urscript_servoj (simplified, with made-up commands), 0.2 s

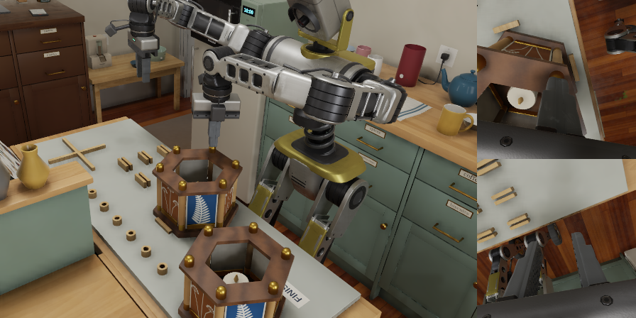R joints 120 76 -98 110 -76 107 45, 362 -364 232, 0 0 -100, -18 -98 0, 34. L joints 107 11 -94 99 -74 86 -33, 367 -29 176, 1 -1 -100, -86 50 -1, 0. Torso joints 415. Base. Camera 1009 726 735, -60 -61 -52, -75 66 8
right: servoj([2.0912, 1.3347, -1.7113, 1.9215, -1.3258, 1.8679, 0.7927])
right: rq_move(177)
left: servoj([1.8679, 0.1903, -1.6383, 1.7298, -1.2928, 1.5091, -0.5780])
left: rq_move(255)
set_torso([0.415])
set_base([0.000, 0.000, 0.0000])

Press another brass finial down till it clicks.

right: servoj([2.0892, 1.3293, -1.7126, 1.9114, -1.3263, 1.8675, 0.7877])
left: servoj([1.8416, 0.1821, -1.6631, 1.7258, -1.3119, 1.4913, -0.5812])
set_torso([0.414])
set_base([0.000, 0.000, -0.0001])
